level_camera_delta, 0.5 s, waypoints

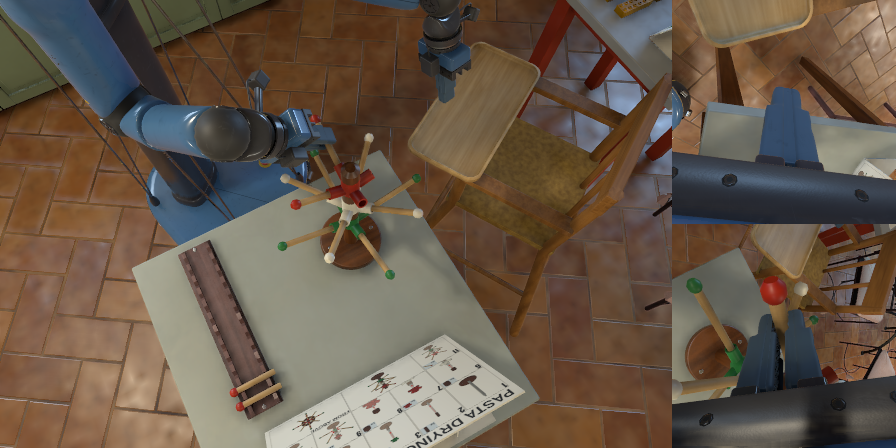R -42 761 467, 58 71 39, 74 -67 11, 10. L 201 881 642, 19 95 -23, 58 -30 -76, 0. Base. Camera 1859, -3 93 38, 100 3 0

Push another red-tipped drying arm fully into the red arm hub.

R511507480500500500495 L500500500 B500500500
